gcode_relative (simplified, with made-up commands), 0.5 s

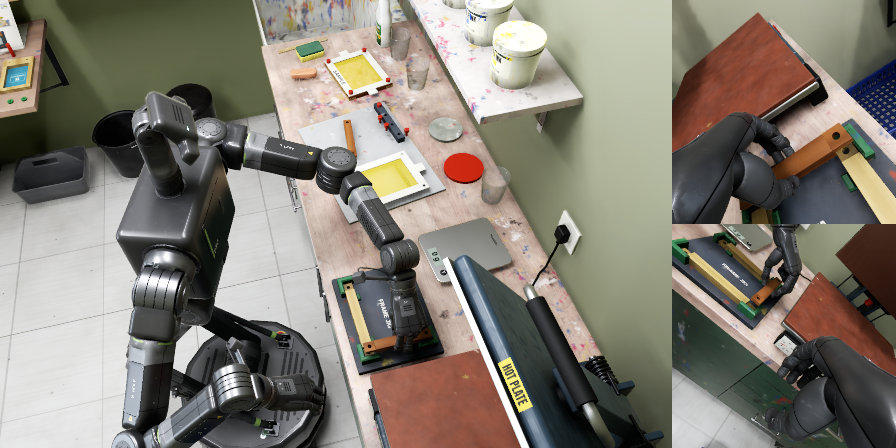R 299 -362 142, 0 0 -100, 91 42 0, 39, tips 15 20 124, 21 74 125, 4 74 125, -12 74 122, -27 76 109. L 512 -157 65, -7 -4 -100, -34 94 -1, 20, tips 15 -30 124, 24 -65 125, 6 -65 125, -10 -43 56, -22 -41 51. Base. Camera 492 -830 1383, -10 61 -79, 99 10 -5

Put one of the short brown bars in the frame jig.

T1 G91 G1 X0.0 Y0.0 Z0.0 A0.0 B0.0 C0.0 S39.0
T2 G91 G1 X-1.6 Y1.3 Z-0.1 A-0.2 B0.4 C-0.5 S5.4
